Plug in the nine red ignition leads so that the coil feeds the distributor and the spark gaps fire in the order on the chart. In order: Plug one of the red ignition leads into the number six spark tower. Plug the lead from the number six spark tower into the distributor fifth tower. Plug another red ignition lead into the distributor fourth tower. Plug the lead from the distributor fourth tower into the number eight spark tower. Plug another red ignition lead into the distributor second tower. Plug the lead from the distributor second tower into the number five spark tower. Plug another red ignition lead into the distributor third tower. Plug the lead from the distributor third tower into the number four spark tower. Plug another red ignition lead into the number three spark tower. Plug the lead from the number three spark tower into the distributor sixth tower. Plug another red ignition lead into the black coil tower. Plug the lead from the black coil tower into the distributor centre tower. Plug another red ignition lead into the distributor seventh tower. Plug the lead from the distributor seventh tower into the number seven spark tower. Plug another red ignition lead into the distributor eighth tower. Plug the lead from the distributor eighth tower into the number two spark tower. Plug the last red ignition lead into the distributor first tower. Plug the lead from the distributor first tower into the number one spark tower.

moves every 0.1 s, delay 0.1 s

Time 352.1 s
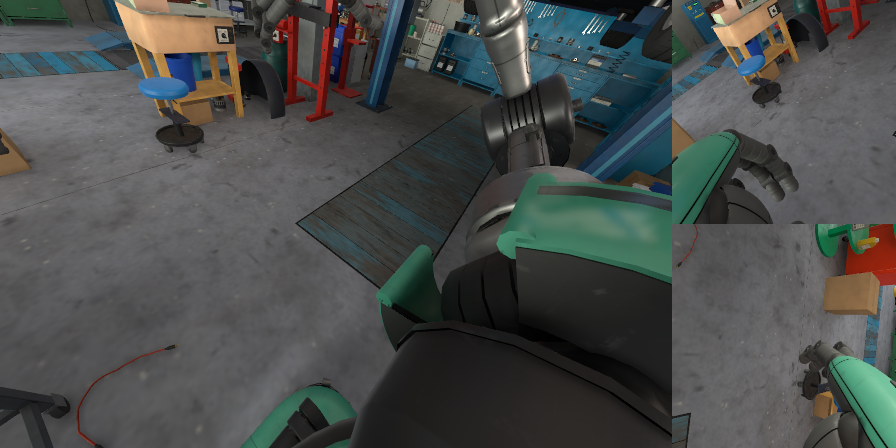C546 R497516360522580556404529496096t515464606i521630607m504630608r487631604l470624585e570523330 L406550309520596519539510408024t515473625i524434625m506434625r490460566l478461560e398557207 E452538

hold
B502499499
B505499499
B509498497
B512497496
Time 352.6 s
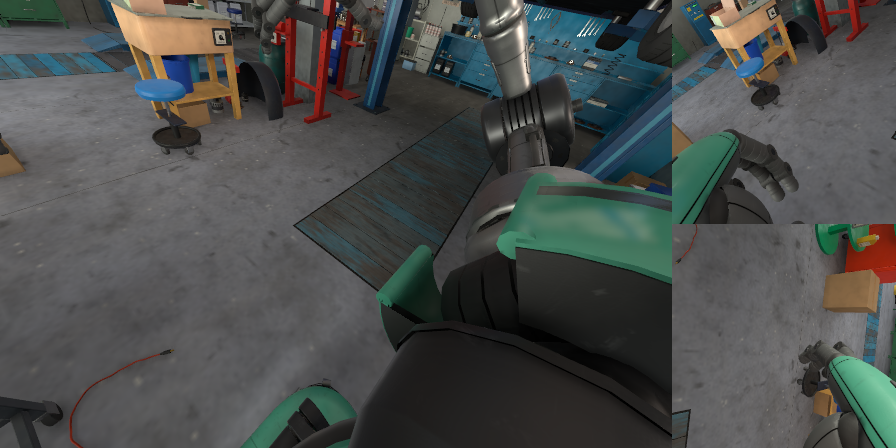C545 R497516360522579557404529496096t515464606i521630607m504630608r487631604l470624585e571524332 L406550309520596519539510408024t515473625i524434625m506434625r490460566l478461560e400557209 E452538

B516497495
B519496494
B521496492
B524495491
B527494490
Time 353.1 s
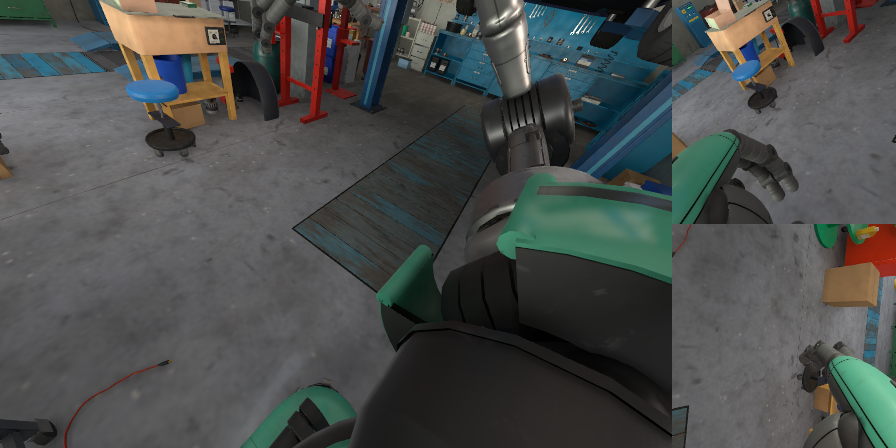C545 R497516360522580556404529496096t515464606i521630607m504630608r487631604l470624585e572523331 L406550309520596519539510408024t515473625i524434625m506434625r490460566l478461560e401557207 E452538

B530493490
B532493489
B534492488
B536491487
B538491487
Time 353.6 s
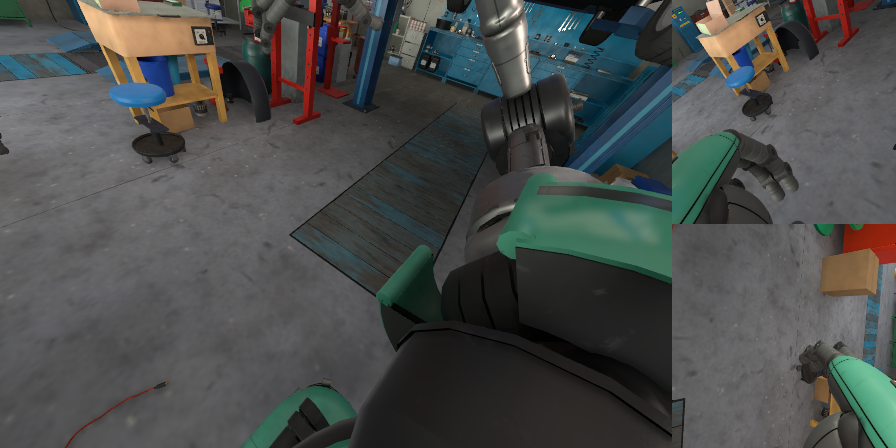C545 R497516360522580556404529496096t515464606i521630607m504630608r487631604l470624585e571523331 L406550309520596519539510408024t515473625i524434625m506434625r490460566l478461560e400557208 E452538

B539491486
B540491485
B541490485
B542490485
B543490485
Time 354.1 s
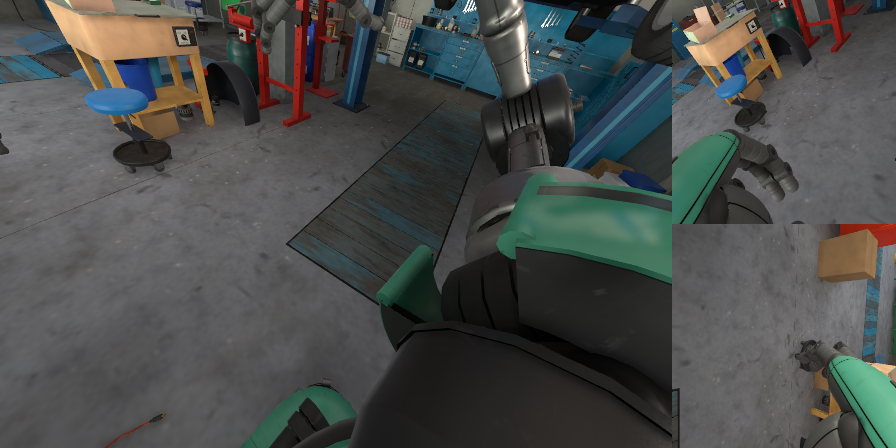C545 R497516360522580557404529496096t515464606i521630607m504630608r487631604l470624585e572523330 L406550309520596519539510408024t515473625i524434625m506434625r490460566l478461560e401557206 E452538

B543490485
B542490486
B542490485
B541490485
B540491486
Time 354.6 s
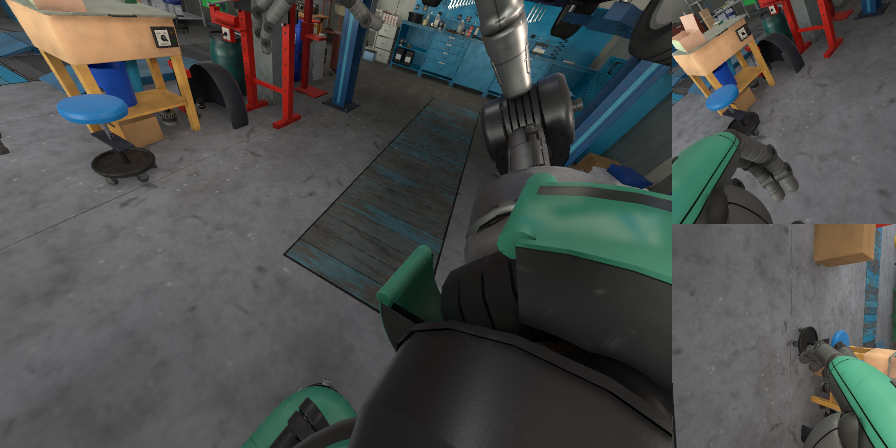C545 R497516360522580556404529496096t515464606i521630607m504630608r487631604l470624585e571523331 L406550309520596519539510408024t515473625i524434625m506434625r490460566l478461560e400557208 E452538

B539491487
B538491487
B536492487
B534492488
B532493489
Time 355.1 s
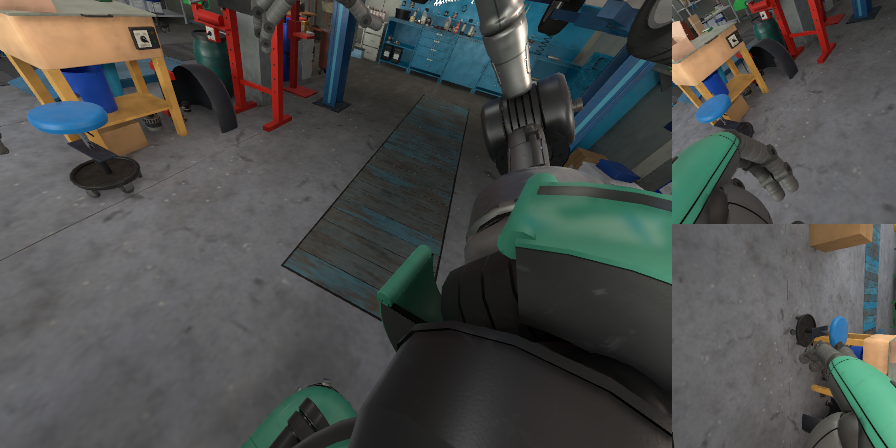C546 R497516360522580556404529496096t515464606i521630607m504630608r487631604l470624585e572523330 L406550309520596519539510408024t515473625i524434625m506434625r490460566l478461560e401557206 E452538

B529493489
B527494490
B524494492
B521495493
B518496493
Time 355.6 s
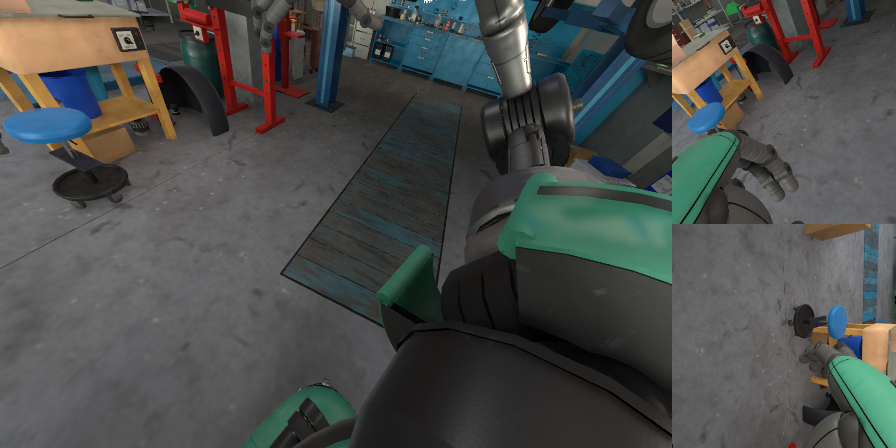C546 R497516360522580556404529496096t515464606i521630607m504630608r487631604l470624585e572523330 L406550309520596519539510408024t515473625i524434625m506434625r490460566l478461560e400557207 E452538

B515497494
B512498496
B508498498
B505499498
hold
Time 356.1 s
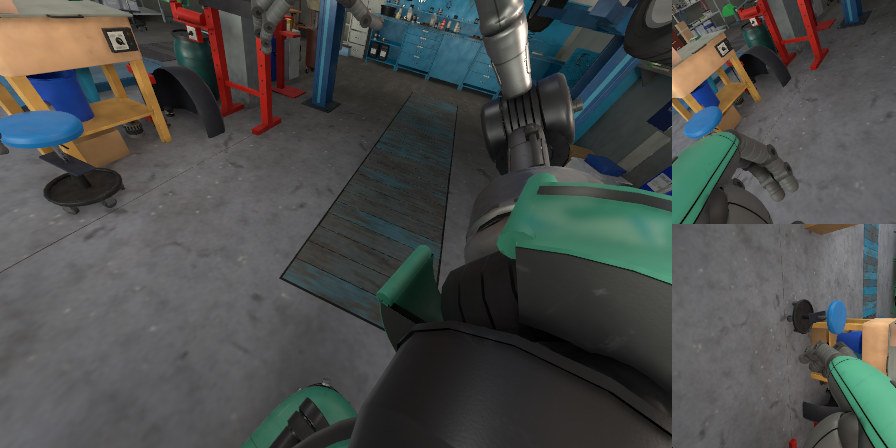C546 R497516360522580556404529496096t515464606i521630607m504630608r487631604l470624585e571523331 L406550309520596519539510408024t515473625i524434625m506434625r490460566l478461560e400557208 E452538

hold
hold
hold
hold
R500501500 L500501500
R499505500e496508503 L500506500e500508503
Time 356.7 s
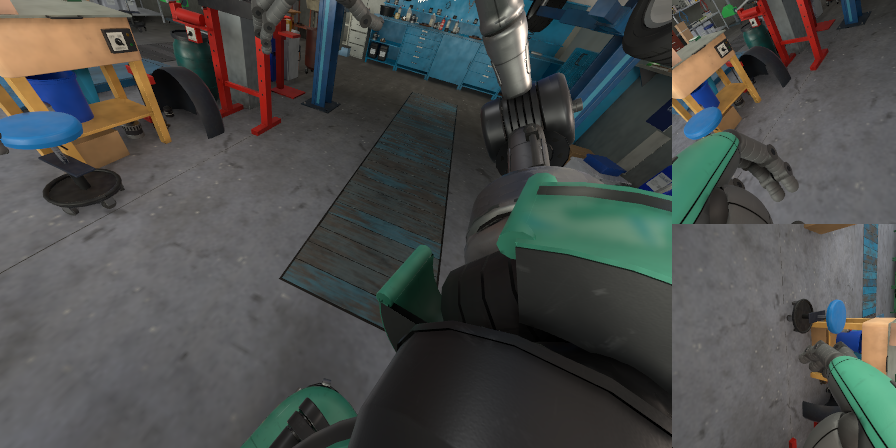C545 R497516360522580556404529496096t515464606i521630607m504630608r487631604l470624585e571523331 L406550309520596519539510408024t515473625i524434625m506434625r490460566l478461560e400557208 E452538

R499512501e492519506 L499513500e500518506
R498521502499500499500e489528508 L499521501499500499500e498528508
R498525502e490532509 L499525502e497532508
R498529501e492535508 L499530502e497535507
R500525500e493532507 L500525500e496532506
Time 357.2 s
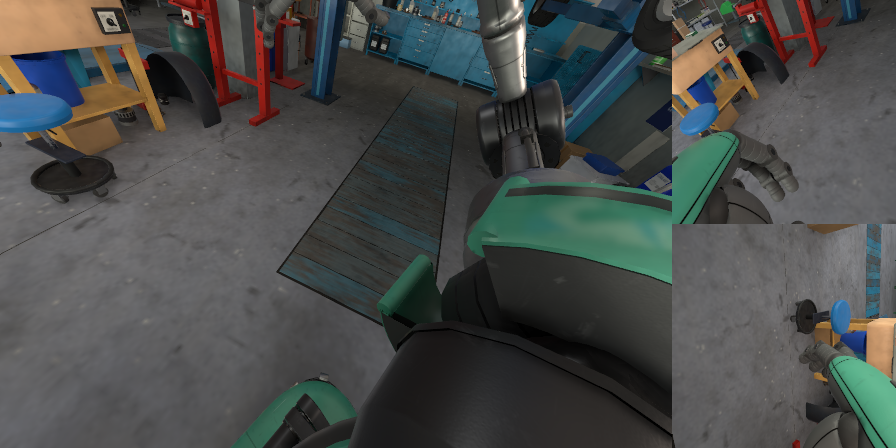C547 R500517358523580556405530496096t515464606i521630607m504630608r487631604l470624585e571526331 L409551307521596518538509408024t515473625i524434625m506434625r490460566l478461560e402560208 E452538

R501521500e492529507 L501521499500500500500e495529507
R500519500e490528508 L500520500e494528508
R499521500e489529509 L500521501e494529509
R500521500500500499500e489529509 L500521500e494529509
R500520500e492526507 L500519500e494528509
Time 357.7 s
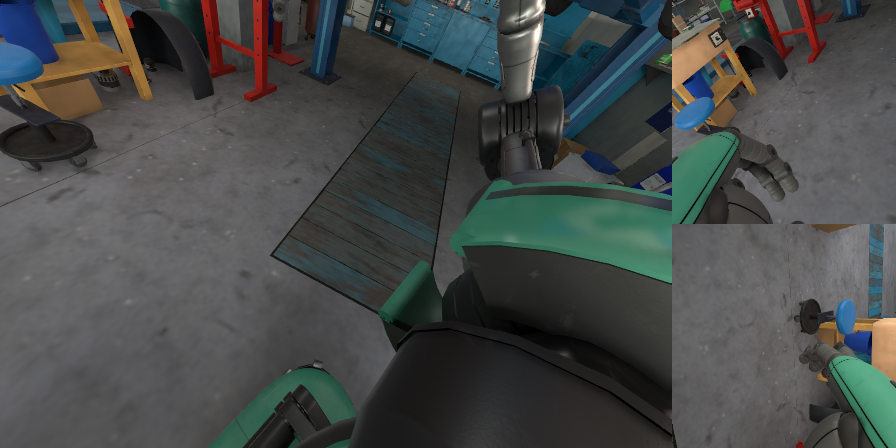C549 R506514353523580555404530498096t515464606i521630607m504630608r487631604l470624585e574527329 L415549303521596518537509408024t515473625i524434625m506434625r490460566l478461560e404561208 E452538

R501519500e495523506 L500519499e494527509
R501519499e498521504 L501519499e494528509
R501519499e499520503 L501519500e494528510
R501518499e500519503 L501517500e493527511
R501517499e499520503 L501516499e493526512
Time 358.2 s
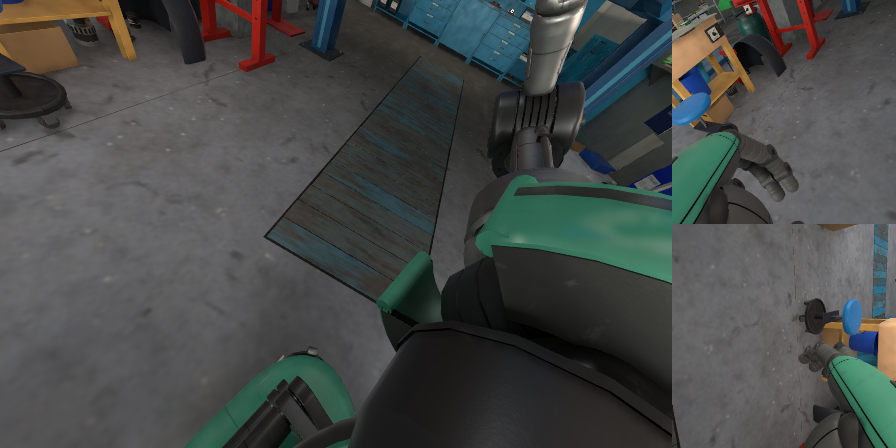C551 R514508347525580555405530499096t515464606i521630607m504630608r487631604l470624585e579523324 L421543298522596518536509407024t515473625i524434625m506434625r490460566l478461560e406559209 E452538

R502513498500500501500e496520505 L501512499e493524514
R502506498e495515505 L501505499501500501500e495517513
R502500498501500501500 L502499498e498507508
R502497498 L502496498
hold
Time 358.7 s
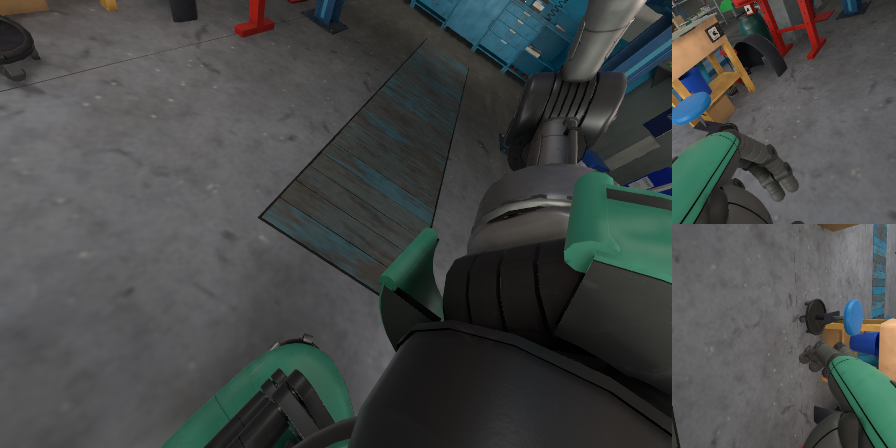C552 R521500341525580555404529501096t515464606i521630607m504630608r487631604l470624585e584517320 L428534295521596518534510407024t515473625i524434625m506434625r490460566l478461560e408555212 E452538

hold
hold
E503500
E516502
E541506
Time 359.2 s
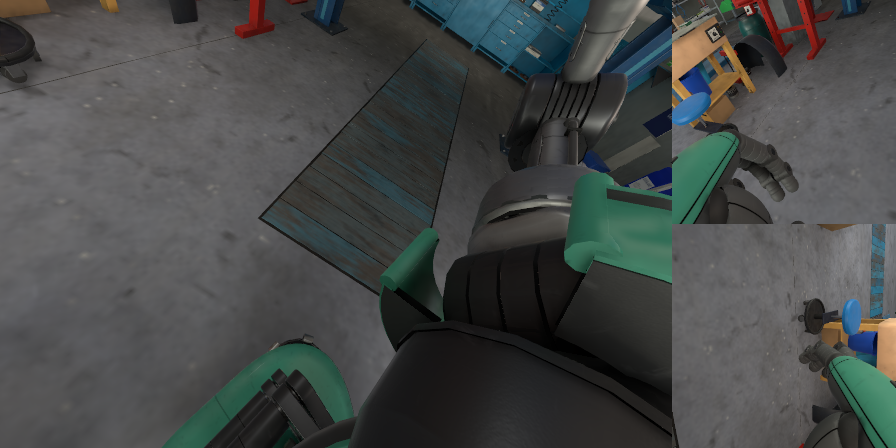C552 R522500341525579555404529501096t515464606i521630607m504630608r487631604l470624585e584517320 L428534295521596518534510406024t515473625i524434625m506434625r490460566l478461560e408556212 E452538

E573510
E604515
E630519
E649522
E659523
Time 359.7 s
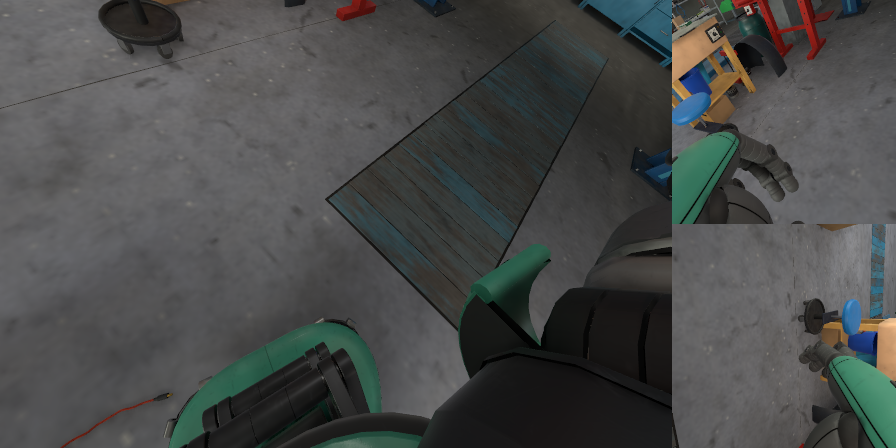C564 R561496326543579543411529536096t515464606i521630607m504630608r487631604l470624585e611514283 L456530317526596509497510401024t515473625i524434625m506434625r490460566l478461560e408552247 E474541

E659523
E649521
E630519
E604515
E571510
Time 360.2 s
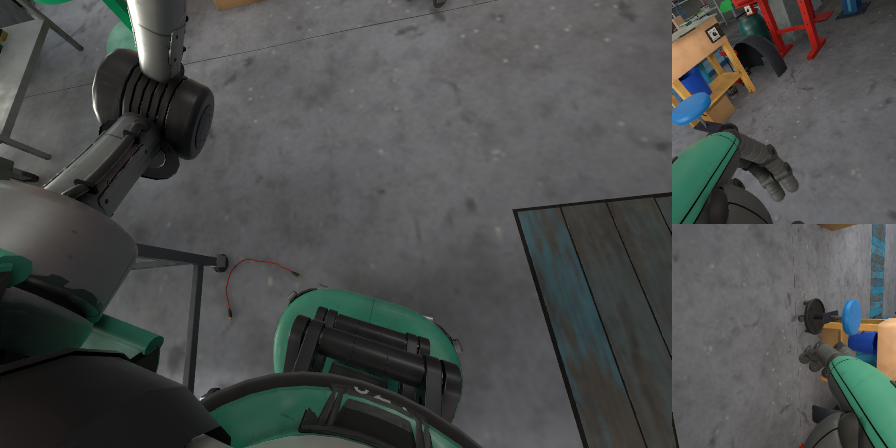C572 R611494263561579503457529586096t515464606i521630607m504630608r487631604l470624585e621511198 L527528325526596489432510427024t515473625i524434625m506434625r490460566l478461560e444550305 E521548

hold
hold
hold
hold
hold
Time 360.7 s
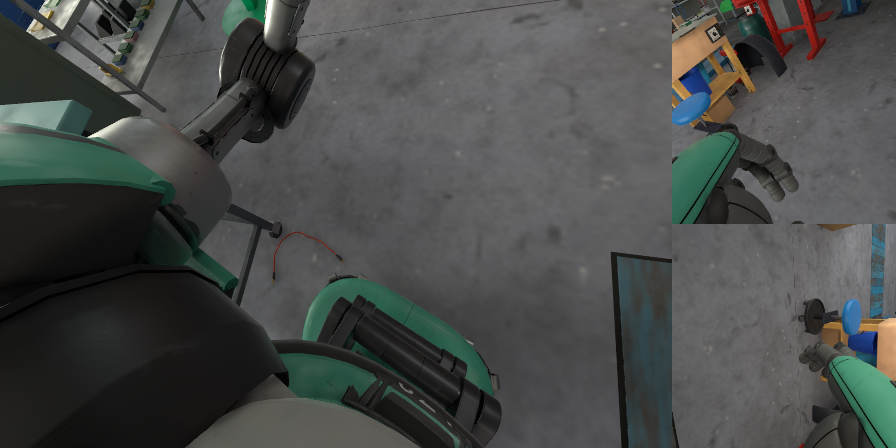C567 R616495237560579490478529593096t515464606i521630607m504630608r487631604l470624585e611512172 L548529317523596484418510444024t515473625i524434625m506434625r490460566l478461560e463551316 E535550

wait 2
Lt502499500i500496501
Lt520495499i503476501m500487504r500501505l501501501
Lt542474489i507447491m500463505r499493532l501501512
Lt549455474i508436478m500435492r494454554l492481539
Lt533447464i506448471m499428473r489403530l478439538
Lt514464472i503471476m499448470r488401495l471417507
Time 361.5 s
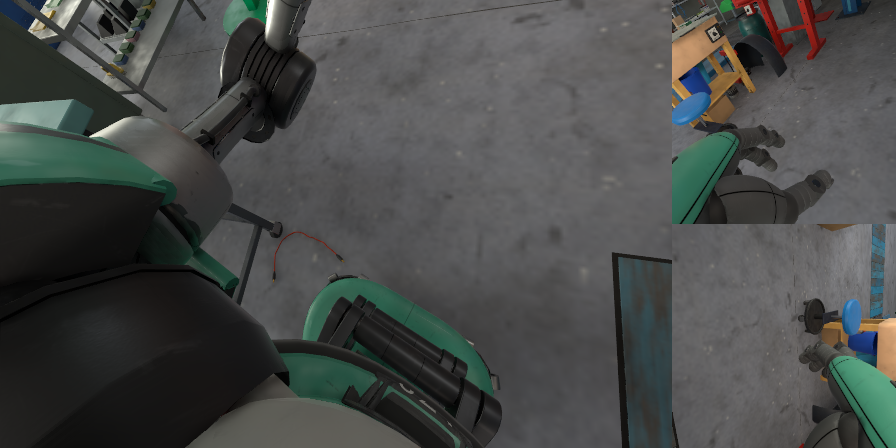C567 R616495237560579489478529593096t515464606i521630607m504630608r487631604l470624585e611512171 L548529317523596484418510444049t564442609i532374613m507382626r488438614l477455588e463551316 E535550

Lt502481483i502488486r492437473l477435484
Lt498492494i501495493m500491490l493473483
Lt498497499m500497496r499495493l499492492
Lt498498500
B499503500
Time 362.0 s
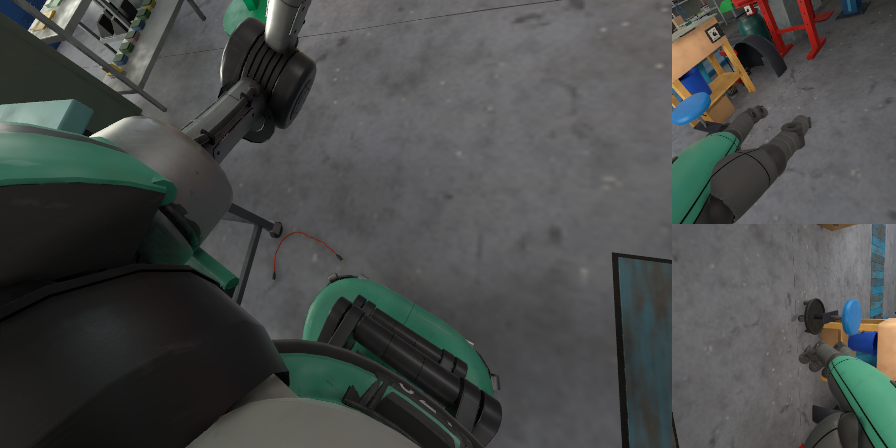C567 R616495237560579489478529593096t515464606i521630607m504630608r487631604l470624585e611512171 L548529317523596484418510444049t570413586i534355593m506344599r477353595l451379585e463551316 E535550

B496511500
R498499500 B492521500
B491522500
B495514500
hold
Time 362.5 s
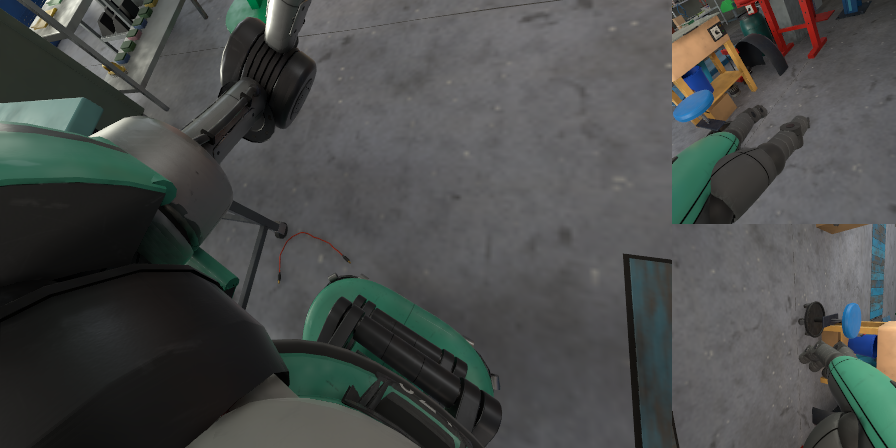C568 R616494237560579489478529593096t515464606i521630607m504630608r487631604l470624585e613512171 L548529317523596484418511444048t569412586i534354593m506344599r477353593l451376582e465551316 E535550

hold
hold
hold
R497498500500500500500
hold
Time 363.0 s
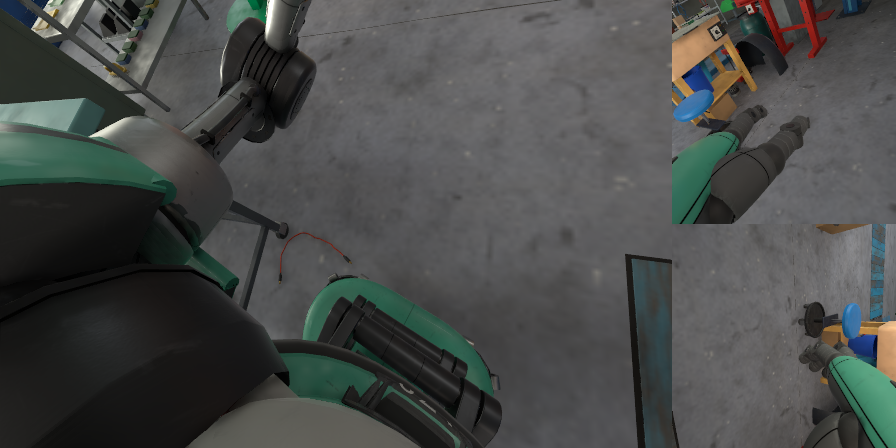C567 R616495237560579489478529593096t515464606i521630607m504630608r487631604l470624585e611512171 L548529317523596484418510444048t569412586i534354593m506344599r477353593l451376582e463551316 E535550

hold
hold
hold
L501505504496499496500
L503514510491499492500
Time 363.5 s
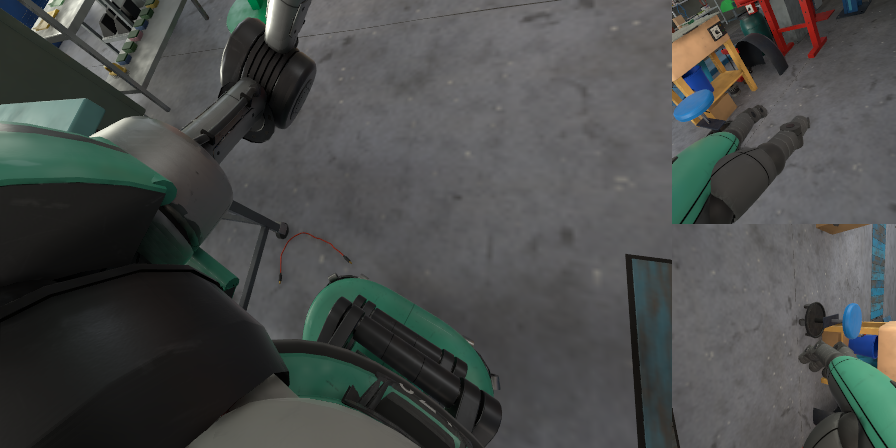C567 R616495237560580489478529593096t515464606i521630607m504630608r487631604l470624585e611512171 L548529317523596483418510444048t569412586i534354593m506344599r477353593l451376582e463551316 E535550

L503526519485496487500
L500536527480492485500
L495547532479488485500
L490554534480486488500
L485560532481485491500
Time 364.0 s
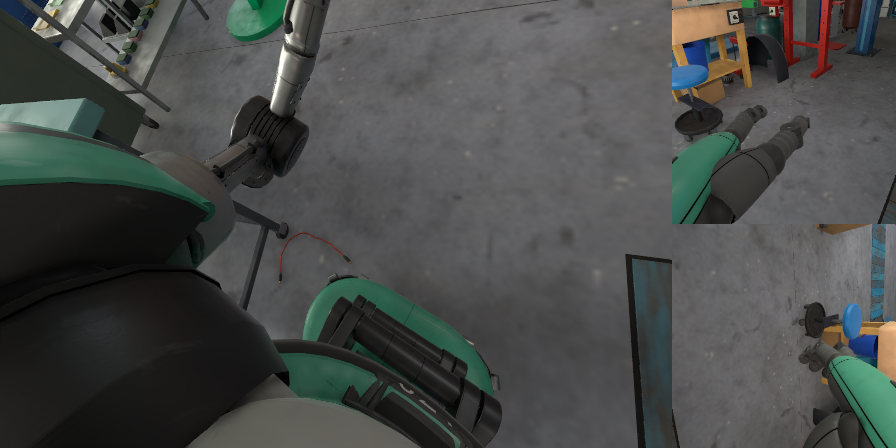C567 R616495237560580489478529593096t515464606i521630607m504630608r487631604l470624585e611512171 L549546329548578461429509431048t569412586i534354593m506344599r477352593l451376582e453568307 E535550

L482562528483484494500
L479564522485485497500
L478565516487486499500
L477566511488487501500
L476565507489487503500
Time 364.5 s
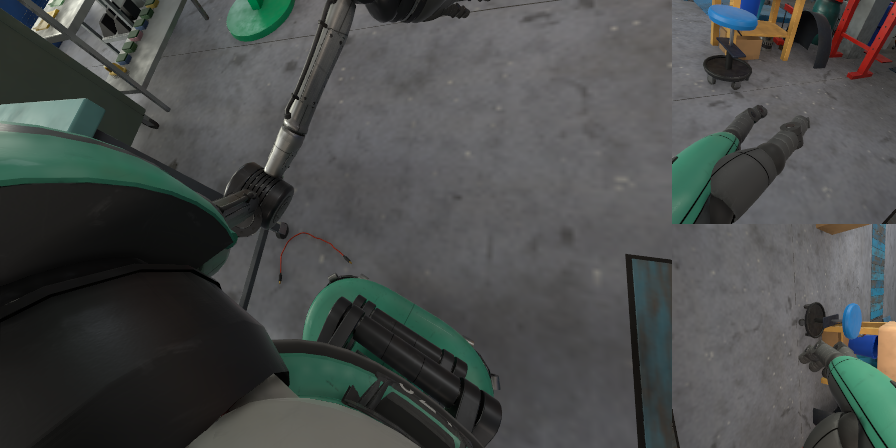C567 R616495237560580489478529593096t515464606i521630607m504630608r487631604l470624585e611512171 L539579341565562456450491414048t569412586i534354593m506344599r477352593l451376582e440583291 E535550

L475564502490488504500
L474564496491490505500
L473563491491491506500
L472561488491491507500
L470560484491491508500
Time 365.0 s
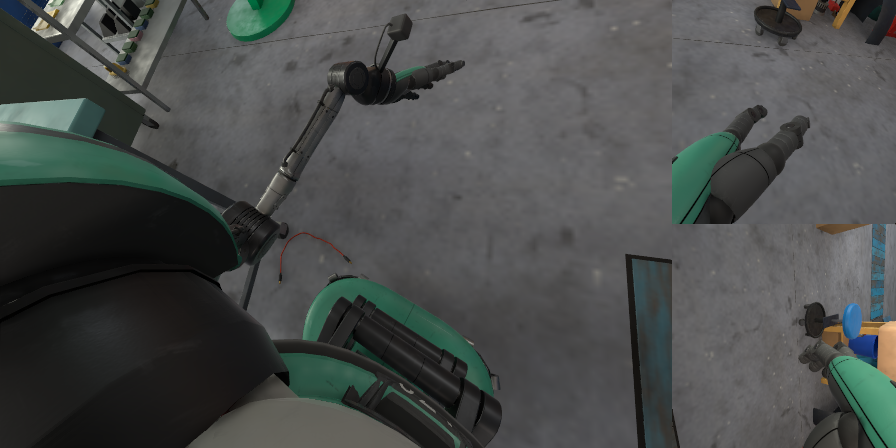C567 R616495237560580489478529593096t515464606i521630607m504630608r487631604l470624585e611512171 L527610341569559458467473409048t569412586i534354593m506344599r477352593l451376582e430589276 E535550

L469558480491492508500
L468557477491493508500
L467555475491493508500
L466553473491492508500
L465550470491492508500
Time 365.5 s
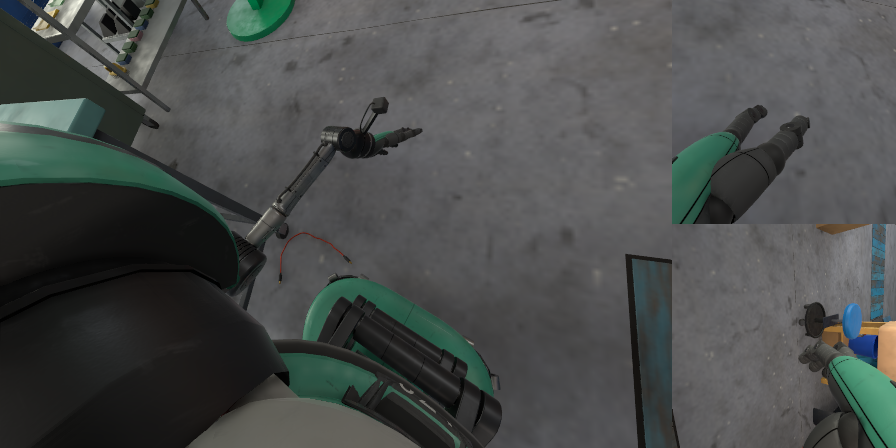C567 R616495237560580489478529593096t515464606i521630607m504630608r487631604l470624585e611512171 L509644329566562457488453413048t569412586i534354593m506344599r477352593l451376582e423591262 E535550

L464549468491493509500
L463547467491493509500
L462545465491493509500
L461543463492494509500
L461541461492494508500
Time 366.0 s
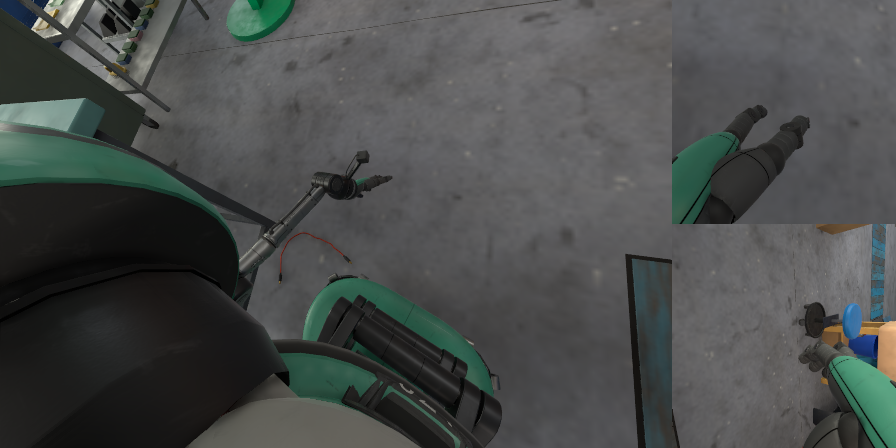C567 R616495237560580489478529593096t515464606i521630607m504630608r487631604l470624585e611512171 L489670311562565455508438422048t569412586i534354593m506344599r477352593l451376582e417590250 E535550

L460540460493493508500
L460539460493493509500
L459539460494493509500
L460539461495493509500
L462538463496493508500
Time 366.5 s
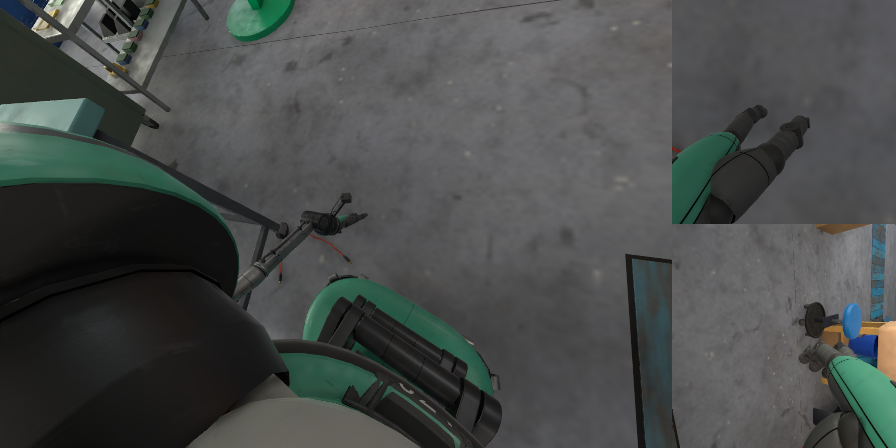C567 R616495237560580489478529593096t515464606i521630607m504630608r487631604l470624585e611512171 L467691290558568455527432432048t569412586i534354593m506344599r477352593l451376582e414587239 E535550

L473531472498495505500
L485524480500497503500
L494521485500499501500
L497521484
L499521484
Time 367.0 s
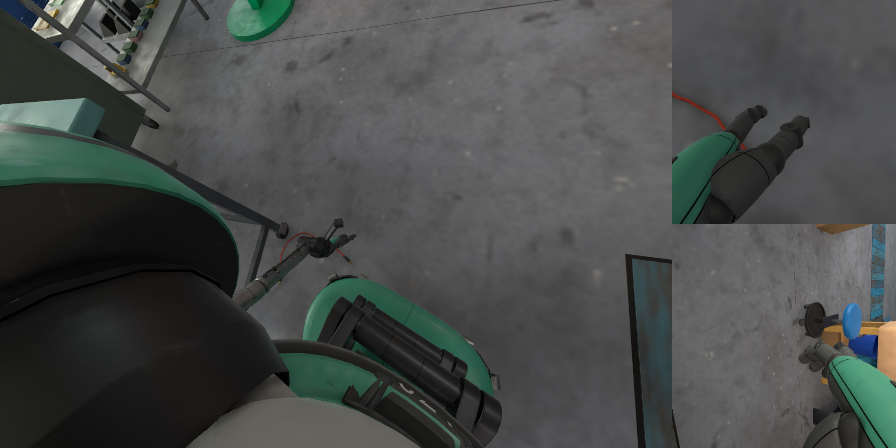C567 R616495237560580489478529593096t515464606i521630607m504630608r487631604l470624585e611512171 L457706278556570456536432436048t569412586i534354593m506344599r477352593l451376582e416588236 E535550

L499520485501501500500
L499515489
L499509493
L500504497
hold
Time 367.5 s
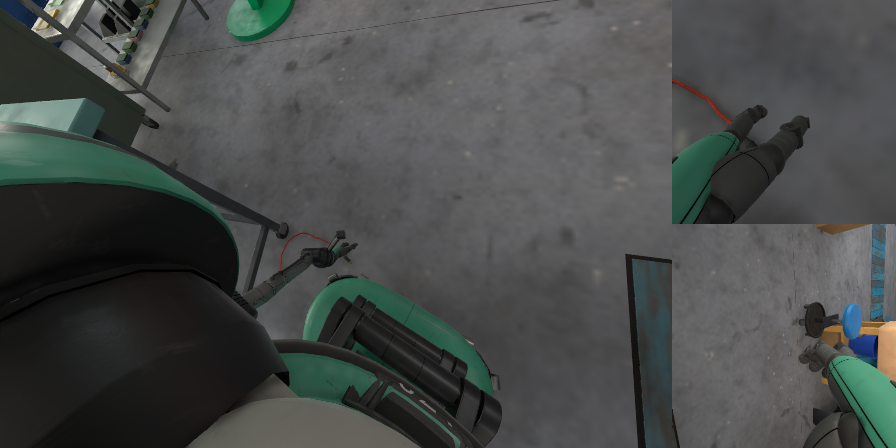C567 R616495237560580489478529593096t515464606i521630607m504630608r487631604l470624585e611512171 L456714272556570456535432435048t569412586i534354593m506344599r477352593l451376582e421590238 E535550

hold
hold
L502503496
L504506491499500499500
L505508489
L504509489499500498500
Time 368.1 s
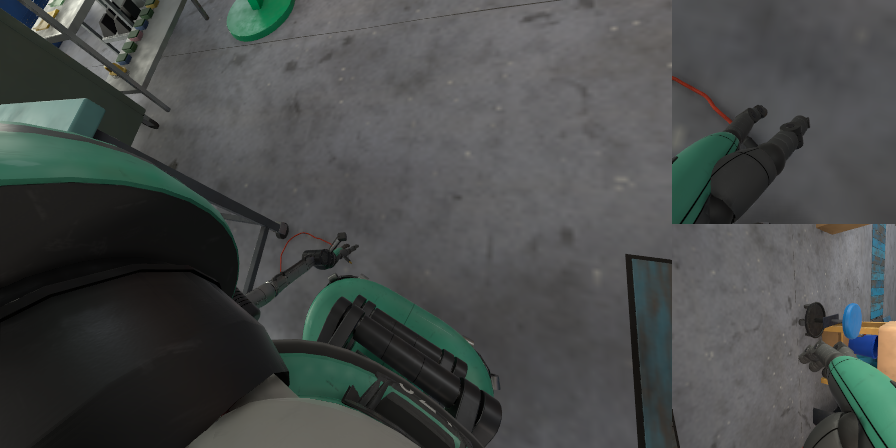C567 R616495237560580489478529593096t515464606i521630607m504630608r487631604l470624585e611512171 L457715271556570456535432435048t569412586i534354593m506344599r477352593l451376582e422591239 E535550

L505510491499500498500
L503510493
L502508496
L500507498
hold
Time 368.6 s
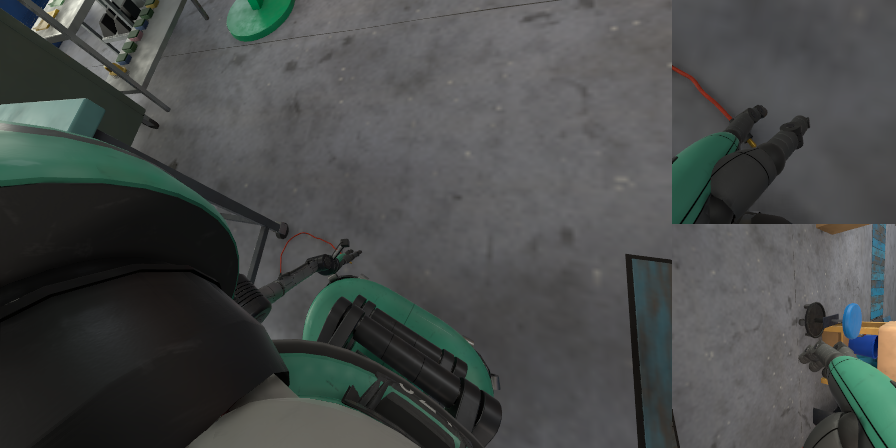C567 R616495237560580489478529593096t515464606i521630607m504630608r487631604l470624585e611512171 L459720265558568455533430437048t569412586i534354593m506344599r477352593l451376582e426592242 E535550

hold
hold
L500501499
L500504499499500500500
L500505500
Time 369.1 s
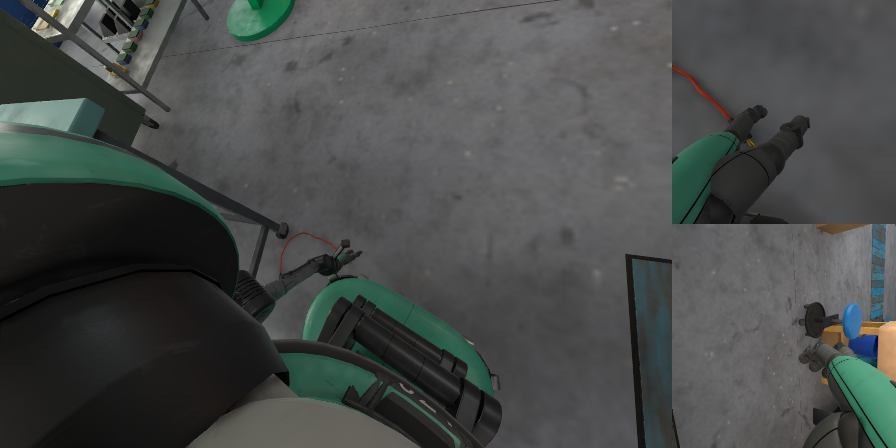C567 R616495237560580489478529593096t515464606i521630607m504630608r487631604l470624585e611512171 L459722265558568455533430437048t569412586i534354593m506344599r477352593l451376582e428593244 E535550

L500505500
L500506500
L500506500
L499505501
L499504500
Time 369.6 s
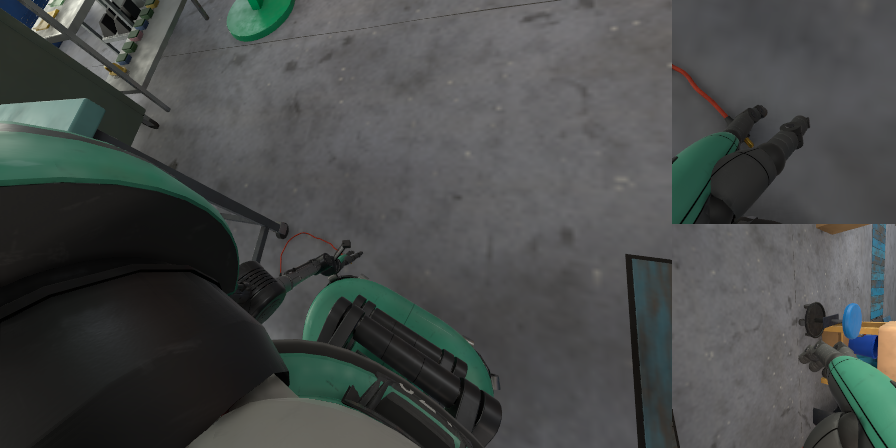C567 R616495237560580489478529593096t515464606i521630607m504630608r487631604l470624585e611512171 L460725265558568454533429437048t569412586i534354593m506344599r477352593l451376582e433594248 E535550

L500503500
L500503500
L499504501
L499504501
L501502500e514500519
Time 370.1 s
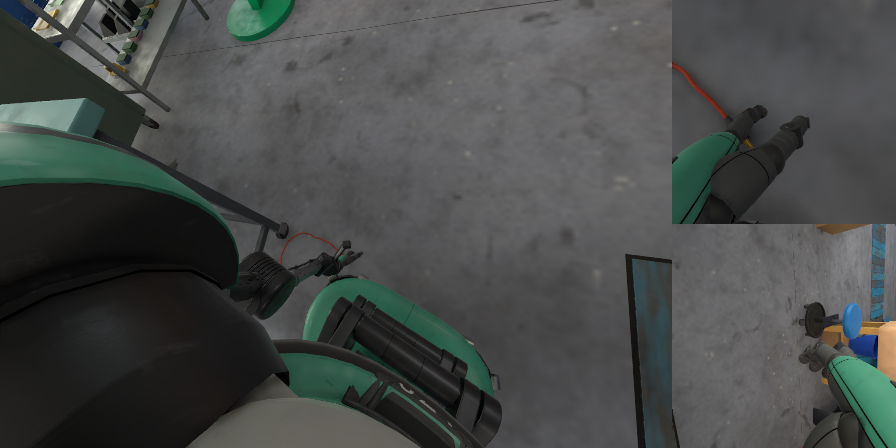C567 R616495237560580489478529593096t515464606i521630607m504630608r487631604l470624585e611512171 L459727266558568454533430437048t569412586i534354593m506344599r477352593l451376582e438595254 E535550

Le509500512
hold
L500500499
hold
hold
L498500501
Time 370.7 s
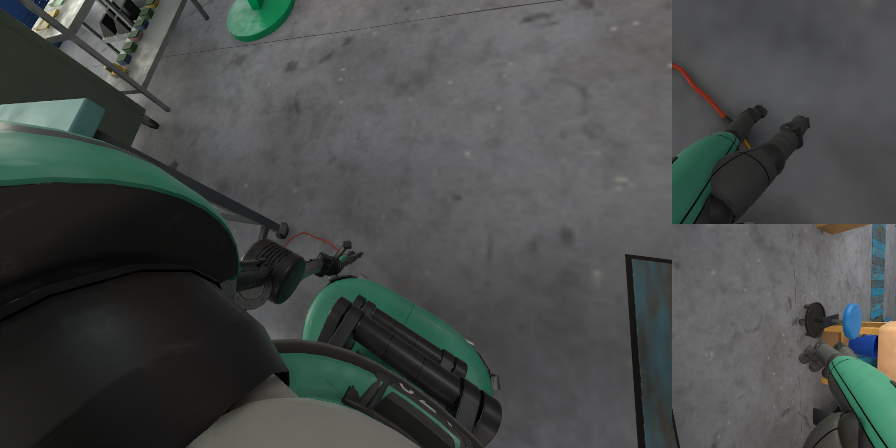C567 R616495237560580489478529593096t515464606i521630607m504630608r487631604l470624585e611512171 L460727265558568454533430437048t569412586i534354593m506344599r477352593l451376582e442595259 E535550

L494498504e485500484
L498493502e471499468
L503489497e468496468
L505486496e472493477
L503486493498499500500e476493482
